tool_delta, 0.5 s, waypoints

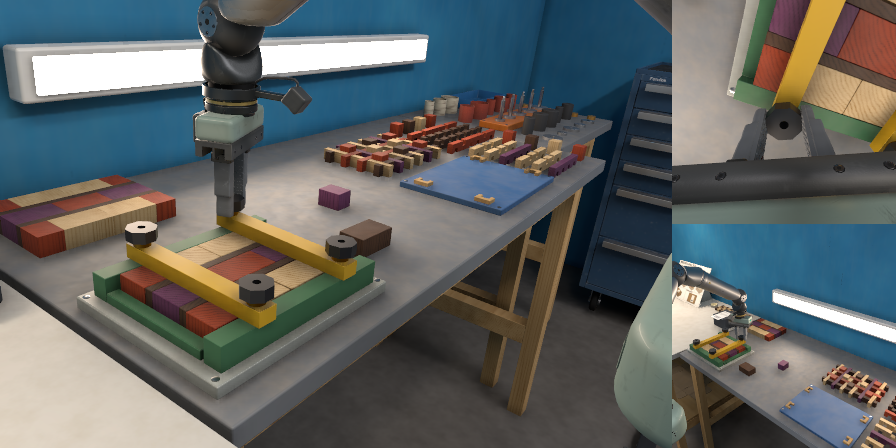R -118 269 704, 0 100 0, -22 0 -98, 32. Base. Camera 351, 3 38 92, 100 -7 0

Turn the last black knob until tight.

R500501499500500500515
